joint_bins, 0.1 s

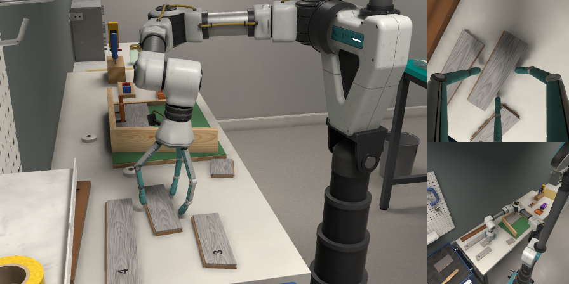R joints 88 29 -94 101 -102 83 79, 498 -24 25, 15 -2 -99, -98 9 -16, 89, tips 0 -51 199, 44 25 199, -44 25 200. Torso joints 417. Base. Camera 783 961 614, -35 -85 -40, -93 37 1

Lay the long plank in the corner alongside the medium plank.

128 128 128 128 128 128 128 130 128 128 128 128 128 128 128 128 128 128 128 128 128
